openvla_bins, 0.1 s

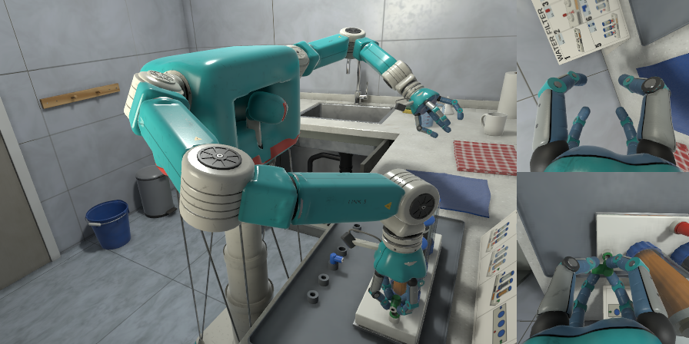R 244 230 604, 9 91 41, 97 -17 18, 19, tips 0 -16 123, 15 0 122, 0 17 123, -16 0 123. L 529 -131 952, 48 78 -41, -72 62 33, 62, tips 0 37 123, 38 0 123, 0 -38 123, -38 0 123. Base. Camera 566, -7 -91 -40

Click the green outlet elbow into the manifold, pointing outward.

128 130 130 127 127 128 7 128 128 128 128 128 128 128 128 128 128 128 128 128 128 128 128 128 128 125 128 128 128 128 128 128 128 128 128 128 128 128 128 128 128
